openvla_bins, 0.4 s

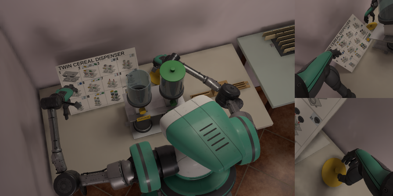R 68 -159 1975, 2 51 86, -51 -73 45, 40, tips 14 20 124, 21 74 126, 4 75 125, -13 75 122, -27 76 109. L -354 31 1621, 1 51 86, -16 85 -50, 96, tips 15 26 115, 21 -120 115, 4 -120 116, -12 -121 113, -28 -116 93. Base. Camera 2464, -2 -50 -86

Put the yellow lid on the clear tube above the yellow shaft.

129 130 131 128 128 128 105 128 128 128 128 128 128 128 128 128 128 128 128 128 128 128 128 128 128 128 128 128 255 128 128 128 128 128 128 128 128 128 128 128 128 128 128 128 128 128 128
